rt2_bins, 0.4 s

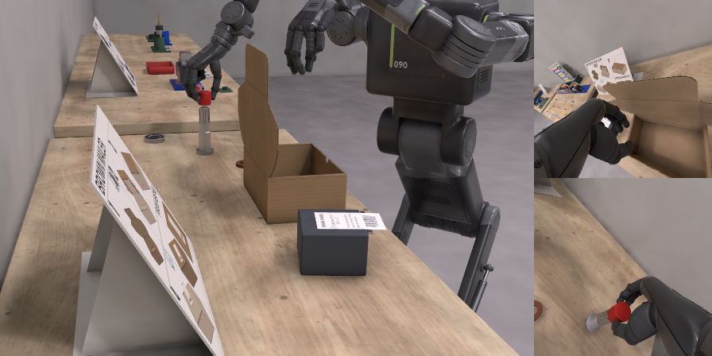R 320 -484 156, 0 0 -100, 89 -47 0, 28, tips 15 24 124, 24 67 125, 6 66 125, -10 43 56, -22 42 51. L 497 -73 292, 0 0 -100, -100 0 0, 22, tips 15 -28 124, 24 -65 125, 6 -65 125, -10 -40 66, -22 -39 60. Base. Camera 1673 645 495, -79 -54 -31, -57 82 1

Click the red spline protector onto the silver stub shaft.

0 129 128 126 128 128 128 223 129 138 124 127 123 126 128 124 127 128 128 129 128 128 128 128 128 128 128 128 128 196 128 128 128 128 128 128 128 128 128 128 128 128 128 128 128 128 128 128
